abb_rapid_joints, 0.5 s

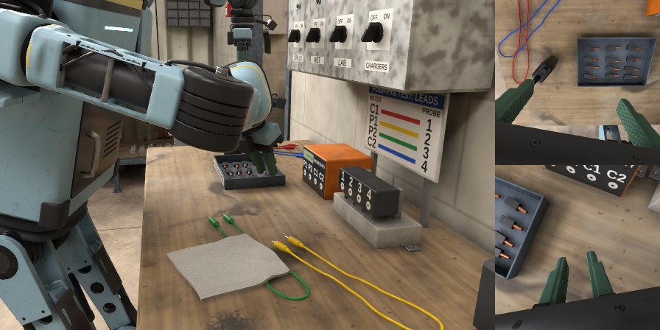R joints 88 16 -90 107 56 -72 44, 424 57 82, 28 32 -91, 76 -65 1, 25. L joints 6 129 6 119 124 -70 28, 358 392 280, 0 0 -100, 0 -100 0, 110. Torso joints 490. Base. Camera 405 -868 363, -3 96 -28, 100 3 0
T_ROB_R: MoveAbsJ [87.6,16.2,-90.1,107.1,56.0,-71.9,44.0], vmax, fine, tool0;
T_ROB_R: g_MoveTo 25.5;
T_ROB_L: MoveAbsJ [6.4,129.3,6.3,118.9,124.1,-69.5,27.6], vmax, fine, tool0;
T_ROB_L: g_MoveTo 110.0;
Set_torso [489.7];
Set_base [0.0,0.0,0.0];

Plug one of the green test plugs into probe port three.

T_ROB_R: MoveAbsJ [89.8,33.2,-91.7,114.7,80.4,-62.1,-13.7], vmax, fine, tool0;
T_ROB_L: MoveAbsJ [6.8,129.3,6.2,118.9,124.1,-69.7,27.6], vmax, fine, tool0;
Set_base [-0.3,0.1,0.0];
